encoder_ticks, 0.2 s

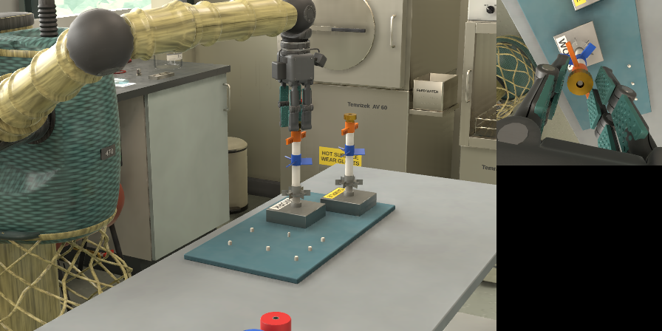R joints 117 28 81 100 114 90 24, 687 12 240, 0 0 -100, 73 -69 0, 34. Torso joints 493. Camera 1335 -1635 627, -41 87 -27, 91 42 -1
3383,2362,2974,3188,3350,3073,2324,34,493

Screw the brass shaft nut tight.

3384,2361,2973,3186,3350,3073,2328,0,493
